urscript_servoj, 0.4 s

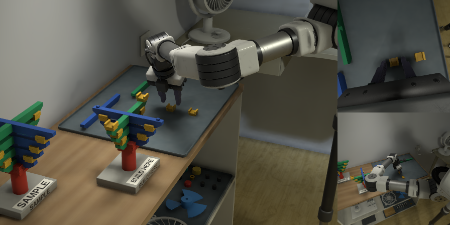R joints -38 86 103 110 82 63 45, 648 -207 43, -15 -34 -93, -92 39 1, 40. Torso joints 678. Base. Camera 647 1374 814, 0 -89 -46, -100 -1 1
servoj([-0.6690, 1.4989, 1.8036, 1.9136, 1.4393, 1.0974, 0.7938])
rq_move(162)
set_torso([0.678])
set_base([0.000, 0.000, 0.0000])

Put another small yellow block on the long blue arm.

servoj([-0.6665, 1.4884, 1.8173, 1.9068, 1.4523, 1.0878, 0.7972])
set_base([0.000, 0.000, 0.0001])
